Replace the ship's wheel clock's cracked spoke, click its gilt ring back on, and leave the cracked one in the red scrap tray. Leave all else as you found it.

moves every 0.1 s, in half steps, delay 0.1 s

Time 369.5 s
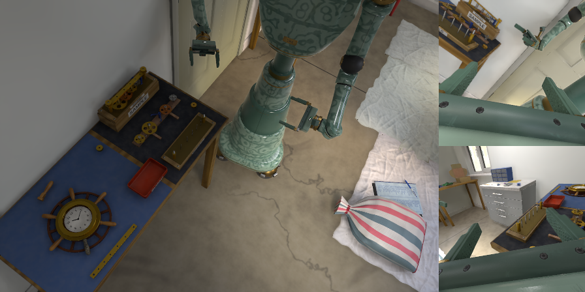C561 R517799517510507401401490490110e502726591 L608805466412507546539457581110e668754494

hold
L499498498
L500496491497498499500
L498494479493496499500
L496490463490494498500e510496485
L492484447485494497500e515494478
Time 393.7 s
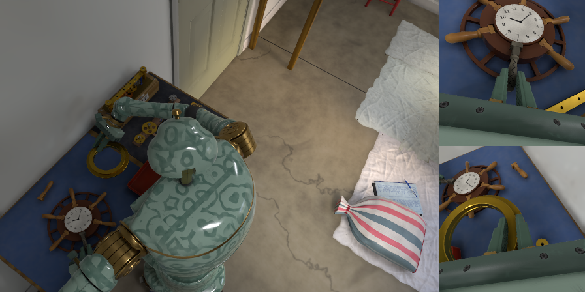C561 R407819413446560442427501568015e508781435 L407840318469566568591500541015e406749238

R536414521498504501500 L516462530504514500500
R535416520498504501500 L526470545507522501500
R530424518500504500500 L535478561512530501500
R526438515499504498500 L541484569512534501500
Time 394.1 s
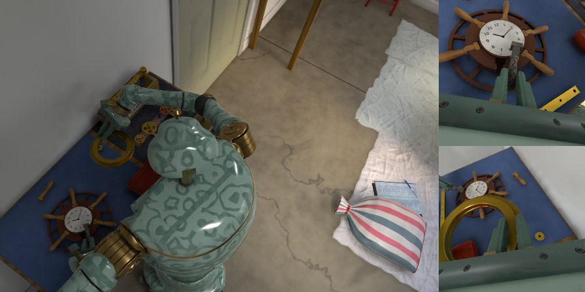C561 R414801418443560444430500571015e517775444 L411832326477563574595499530015e405745238

R517458511 L543488572512536501500
R510476506 L544486574513536500500
L545488571513536500500
R502496499 L543488568512536501500
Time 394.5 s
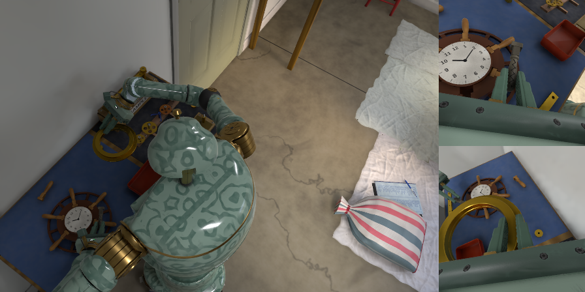C561 R417794420443560445431501572015e521771449 L420830341498556583600498504015e404753241

L544488569512534501500
L547488570509532500500
R501500502 L550494573504522500500
L552500576498510501500e456530596
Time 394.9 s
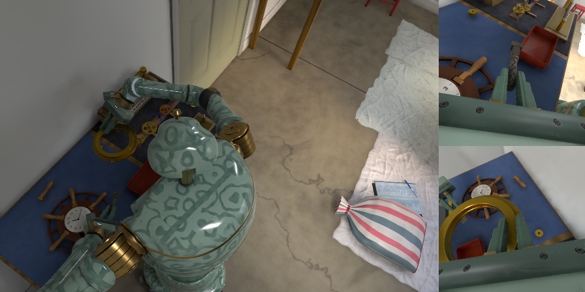C561 R418794419443561445431501572015e521771449 L430827357518549585598500480015e401762250

L558506578490498503500
L561508581486490503500
L563510580482486505500
L566512580482484505500
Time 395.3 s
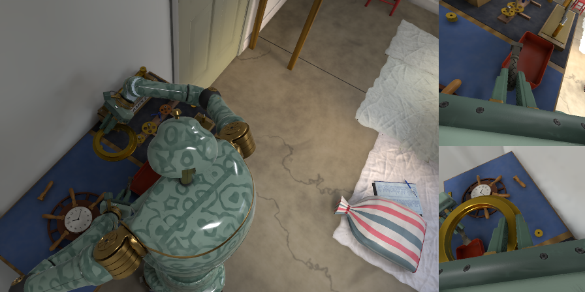C561 R418794420443561445431501572015e521771449 L442829374515555582598499482015e393770273

L563514575484484504500
L555516568486486503500
L539520547489488501500
L524524528494492501500
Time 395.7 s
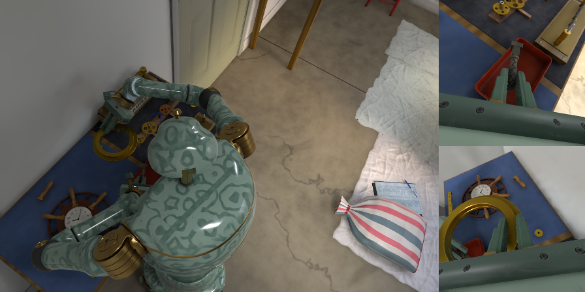C561 R418794420443560445431501572015e521771449 L455832390506564576600500492015e397781300

L511520512
L502512504
L498506501
hold
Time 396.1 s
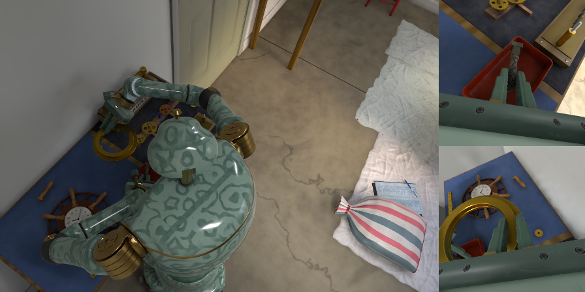C561 R418794420443560445431501572015e521771449 L457836393503566575600500495015e401785305

hold
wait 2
L502504499
L504510498
L504520500e506506503
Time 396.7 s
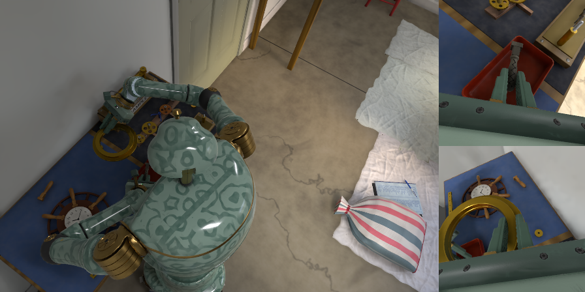C561 R418794420443560445431501572015e521771449 L457837393504566575600500495015e401785305

L504528500
L503532501
L502526499
L502518499
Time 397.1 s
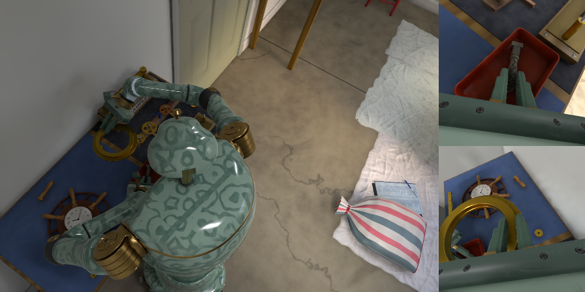C561 R418794420443560445431501572015e521771449 L457843393503566575600500495015e403787305

L500508500500500500510
L500502500500500500508
hold
hold
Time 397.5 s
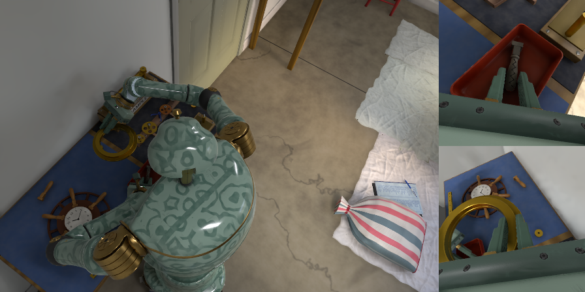C561 R418794420443560445431501572015e521771449 L457845393504566575600500495023e404788305

hold
R503498501 L502492499
R504498503 L499482498
R507498510 L492466498500496500500
R510498515 L483456498500492500510
